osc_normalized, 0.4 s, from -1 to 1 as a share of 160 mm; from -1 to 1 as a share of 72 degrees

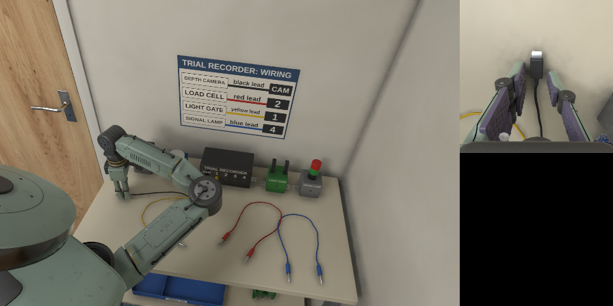R 559 272 27, 0 0 -100, 80 60 0, 28. Base. Camera 77 -431 933, 65 37 -66, 54 -84 7

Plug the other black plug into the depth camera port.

[-0.003, 0.003, -0.032, 0.005, 0.001, 0.000, 0.59, 0.000, 0.000, 0.000]
